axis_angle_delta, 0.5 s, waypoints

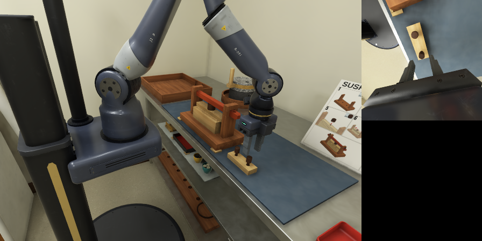R 384 -292 96, 0 0 -100, 99 -11 0, 40. Base. Camera -109 -616 471, 49 74 -46, 84 -54 2

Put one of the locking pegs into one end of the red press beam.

position: 0.0 0.0 -3.8
base: 0.0 0.0 0.0
